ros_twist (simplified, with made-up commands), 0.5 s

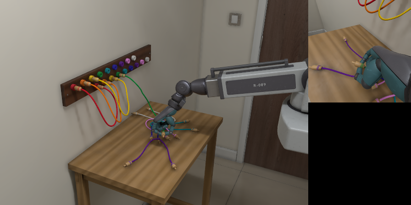R 594 162 64, -24 25 -94, 92 36 -14, 0, tips 17 37 103, 19 59 103, 7 32 71, -8 28 65, -17 31 56. Base. Camera 149 1295 784, 36 -83 -42, -91 -40 1

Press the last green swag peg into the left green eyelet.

twist: {linear: {x: 0.055, y: 0.015, z: 0.100}, angular: {x: 0.05, y: 0.12, z: -1.07}}
gripper: {position: 0.000}
thumb: {thumb_x: 0.000, thumb_y: 0.000, thumb_z: 0.000}
index: {index_x: 0.000, index_y: 0.000, index_z: 0.000}
middle: {middle_x: 0.000, middle_y: 0.000, middle_z: 0.000}
ring: {ring_x: 0.000, ring_y: 0.002, ring_z: -0.002}
little: {little_x: 0.000, little_y: 0.000, little_z: 0.000}
cmd_vel: {linear: {x: 0.000, y: 0.000}, angular: {z: 0.000}}
